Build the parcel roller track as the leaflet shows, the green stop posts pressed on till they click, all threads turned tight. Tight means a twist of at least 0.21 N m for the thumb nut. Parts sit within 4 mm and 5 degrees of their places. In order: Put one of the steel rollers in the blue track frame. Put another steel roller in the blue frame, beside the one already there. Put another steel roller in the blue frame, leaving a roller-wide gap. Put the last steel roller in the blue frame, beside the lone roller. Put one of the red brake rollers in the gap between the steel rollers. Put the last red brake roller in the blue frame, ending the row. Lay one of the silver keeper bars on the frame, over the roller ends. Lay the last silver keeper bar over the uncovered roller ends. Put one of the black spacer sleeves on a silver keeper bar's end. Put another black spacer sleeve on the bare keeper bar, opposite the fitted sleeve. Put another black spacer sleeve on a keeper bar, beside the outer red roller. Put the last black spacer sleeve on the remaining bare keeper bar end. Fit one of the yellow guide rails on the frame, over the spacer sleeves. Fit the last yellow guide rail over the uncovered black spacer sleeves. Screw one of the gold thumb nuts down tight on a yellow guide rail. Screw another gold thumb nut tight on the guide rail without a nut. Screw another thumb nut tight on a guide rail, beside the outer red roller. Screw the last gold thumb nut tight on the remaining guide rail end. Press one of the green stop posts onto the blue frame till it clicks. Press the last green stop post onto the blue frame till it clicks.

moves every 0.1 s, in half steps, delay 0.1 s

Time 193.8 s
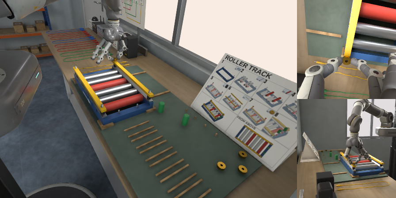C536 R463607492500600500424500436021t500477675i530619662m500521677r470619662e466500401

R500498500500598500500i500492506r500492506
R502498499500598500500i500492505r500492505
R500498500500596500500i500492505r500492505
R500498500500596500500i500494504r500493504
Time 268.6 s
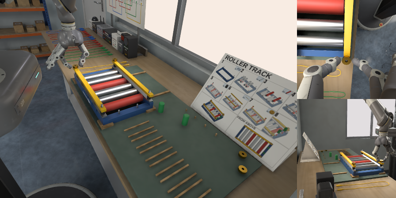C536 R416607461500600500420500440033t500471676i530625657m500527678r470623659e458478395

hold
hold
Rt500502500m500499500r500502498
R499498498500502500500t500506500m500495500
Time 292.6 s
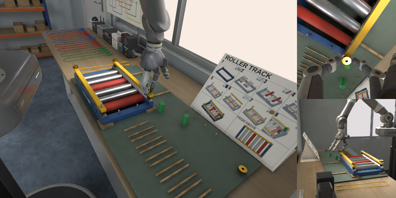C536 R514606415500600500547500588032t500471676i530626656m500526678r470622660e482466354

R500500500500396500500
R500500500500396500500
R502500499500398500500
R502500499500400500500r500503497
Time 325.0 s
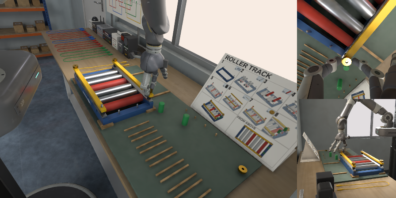C536 R514608415500600500540500592029t500473676i530624657m500525678r470624657e488471348

Rt500505500m500494500
R500500500500502500500t500502499m500497499
R500500500500504500500t500510496i500497503m500484493r500496503
R500500500500508500500t500518492i500493506m500471487r500494505
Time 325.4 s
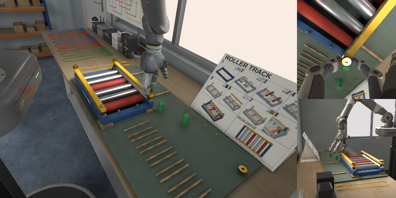C536 R514608415500600500541500591024t500476676i530624657m500523679r470624657e488471348

R500500500500522500500t500523490i500493506m500465483r500492506
R499498498500536500500t500522491i500492506m500467484r500492506e498498504
R499498498500544500500i500492506m500467484r500492506
R500498500500548500500i500492506r500492505
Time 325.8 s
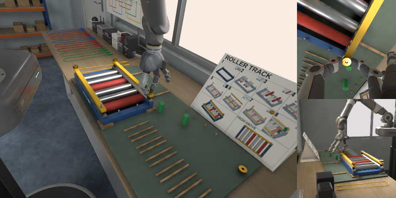C536 R514608415500600500558500581019t500478675i530616665m500521677r470615664e487470349

R500498500500548500500i500492505r500492505
R500500500500548500500i500492505r500492505
R500500500500548500500r500493504
R500498500500548500500i500494503r500493504
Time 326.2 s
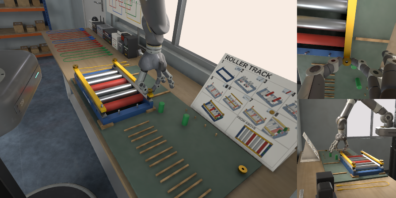C536 R514608415500600500584500555020t500478675i530606671m500521677r470606670e486469351

R500500500500550500500i500495503r500494504
R500500500500550500500i500495502r500495503
R500500500498550501500i500496502r500494503
R500500500498548501500
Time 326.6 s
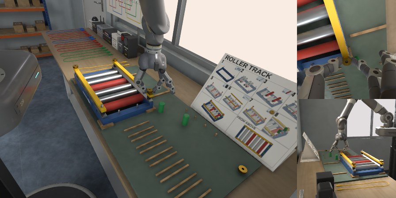C536 R514608415500600500598500522020t500478675i530599674m500521678r470599674e483467354

R500500497500536500500i500496501e495498504
hold
hold
R499500498500500500500
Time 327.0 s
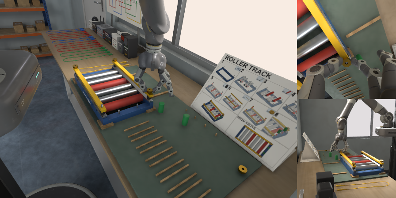C536 R514608416500600501600500502019t500479675i530595676m500521677r470595676e482467356

hold
R500498497
hold
hold
R500500500500500500500
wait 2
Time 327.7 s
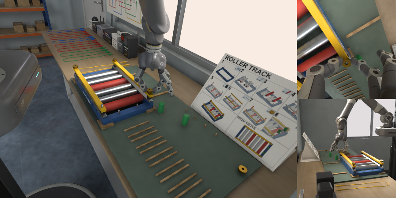C536 R514608417500600501600500501018t500479675i530595676m500520677r470595676e482467356

hold
R501498492t500512495m500480492
R500498487498498501500t500502499m500496499
R500500487498496501500t500499500m500501500
R501500489498496501500t500498500m500502500
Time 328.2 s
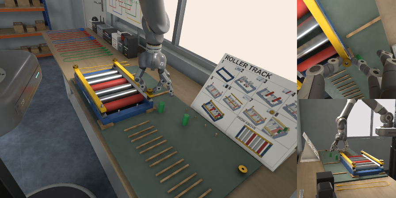C536 R514608417500600501600500503021t500478675i530595676m500522678r470595676e482467356

R499500490497490500500t500497500m500502500
R500500494500478500500m500501499
R500500500500450500500t500498499i500502499r500502499
R500500500500422500500
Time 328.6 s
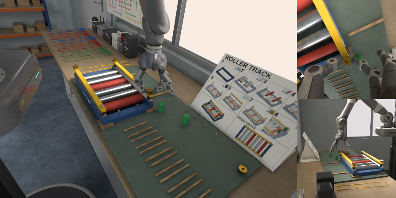C536 R514608415500600500599500512027t500475675i530595676m500525678r470595676e482467355

R500500500500412500500t500499500
R500500500500410500500i500511494r500511494
R500500500500410500500t500499501i500519490m500501501r500519489e522516476
R500500500500416500500i500517490r500520488
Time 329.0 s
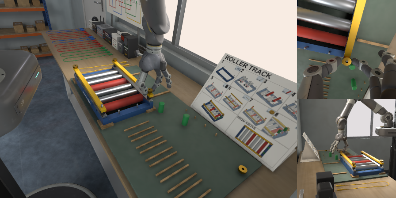C536 R514608415500600500566500575028t500473675i530602672m500525677r470602672e486469351

R500500500500450500500i500512492r500513491
R500500500500484500500i500510493r500509493
Rt500499500i500508494r500506495
Ri500506495r500505496
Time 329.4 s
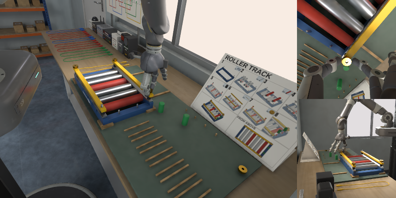C536 R514608415500600500539500592030t500472676i530620661m500526678r470620660e488471348

Rt500504500i500503497m500496500r500503497
Rm500495500
R500500500500502500500t500505500m500495500
Rt500505500m500499500
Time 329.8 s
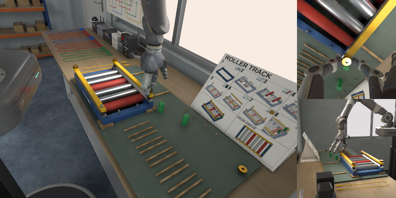C536 R514608415500600500540500592025t500475676i530624657m500523678r470624657e489471348

R500500500500502500500t500503499m500494498
R500500500500504500500t500511496i500495504m500481493r500497503
R500500500500510500500t500519492i500493506m500469486r500494505
R500500500500526500500t500521491i500492506m500466484r500492506
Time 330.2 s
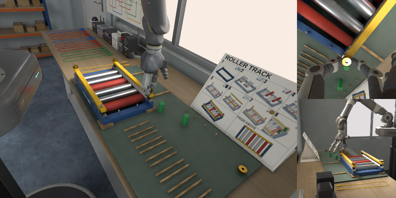C536 R514608415500600500542500591021t500477676i530622659m500521678r470623658e488471348

R499498498500542500500t500522491i500492506m500466484r500492506
R499498498500548500500i500492506r500492506
R500498500500546500500i500492505r500492505
R505498496500536500500i500492505r500492505
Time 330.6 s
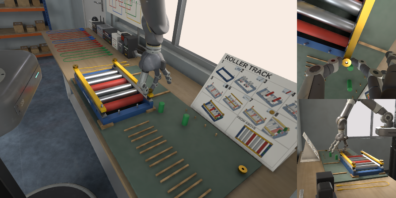C536 R513608416500600500564500577020t500477675i530613666m500521678r470614665e487470350

R505498493500524500500i500492505r500492505
R505498493499518498500i500492505r500493504
R505500493497518500500i500492504r500493504
R504500492498518501500i500491504r500493504
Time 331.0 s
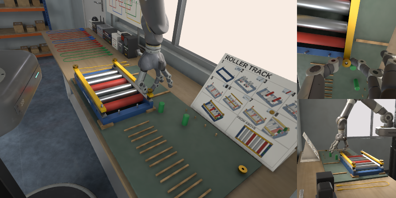C536 R513608416500600500579500561019t500478675i530602673m500521678r470604671e485469352

R505498490500520500500
R505498490499530498500r500494503e497498500
R505500490499540498500e495496504
R503500495500534500500
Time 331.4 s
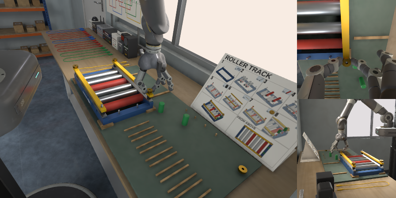C536 R513608416500600500589500545019t500478675i530595676m500521678r470597675e485469352

R502498496500524500500
R502500496500518500500
R500500500500492500500
hold
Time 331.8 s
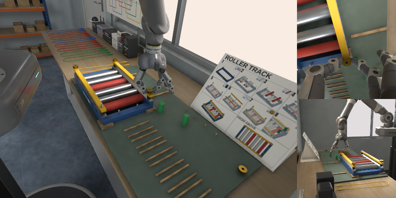C536 R514608416500600501595499531020t500478675i530595676m500521678r470595676e484468354

hold
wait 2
R500500500500502500500t500511496m500482493
R500500500500504500500t500501500m500499500
Rt500499500m500501500
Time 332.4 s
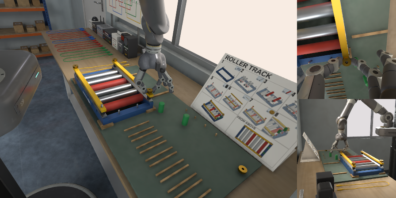C536 R514608416500600501593499536020t500478675i530595676m500521678r470595676e484468353

Rt500497500m500502500
Rt500497500m500503500
Rt500493500i500508496m500507500r500508496
Rt500493500i500516492r500519490
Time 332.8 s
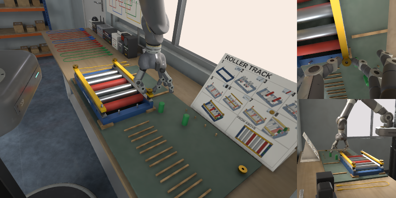C536 R514608416500600500594500535027t500474676i530595676m500524678r470595676e484468353

Rt500495500i500522487m500504500r500520488
Rt500498500i500519488r500518488
R500496500i500513490r500512491
R500482500i500507494r500508493
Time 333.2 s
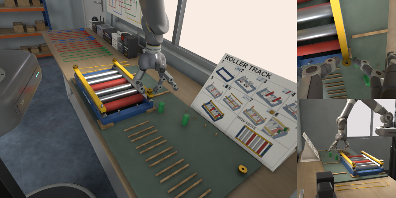C536 R514608416500600500594500535038t500469676i530619662m500529678r470618662e484468354

R503470495i500503497r500504496
R515464484
R531468468500496500500r500502499
R553480448500486500500i500505496
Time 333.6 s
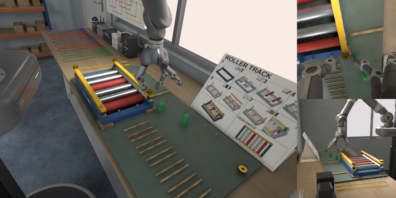C536 R516602413501600501594499535038t500469676i530620661m500529678r470624657e482465351

R571494432498476501500
R580502421498470501500
R583508419500466500500e533524437
R582510420500464500500
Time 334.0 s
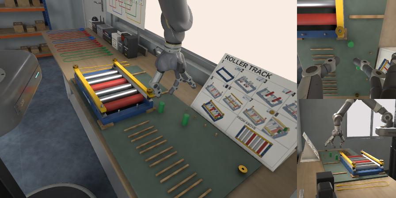C536 R532601398500600500585500553038t500469676i530624657m500530678r470625657e486465340

R582510420500464500500
R583512422500464500500
R582512420500466500500
R582512420499466498500
